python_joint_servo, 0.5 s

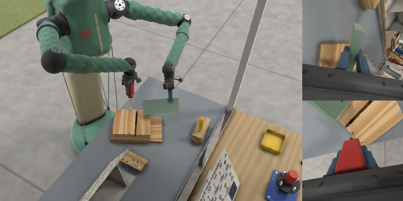R joints 107 20 -120 124 -90 61 76, 547 46 285, 0 0 -100, 40 -92 0, 42. L joints 42 66 -67 123 36 -43 -53, 696 273 183, 61 -34 -71, 61 -37 70, 18. Torso joints 851. Base. Camera 1763 -688 1612, -57 42 -71, 58 81 2
right.servo_j([1.872, 0.347, -2.096, 2.164, -1.563, 1.066, 1.332])
right.gripper.move(0.042)
left.servo_j([0.739, 1.155, -1.173, 2.145, 0.630, -0.757, -0.917])
left.gripper.move(0.018)
torso.move(0.851)
base.move(0.000, 0.000, 0.000)

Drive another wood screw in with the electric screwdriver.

right.servo_j([1.856, 0.342, -2.106, 2.158, -1.586, 1.059, 1.339])
right.gripper.move(0.032)
left.servo_j([0.738, 1.157, -1.172, 2.145, 0.633, -0.751, -0.916])
left.gripper.move(0.000)
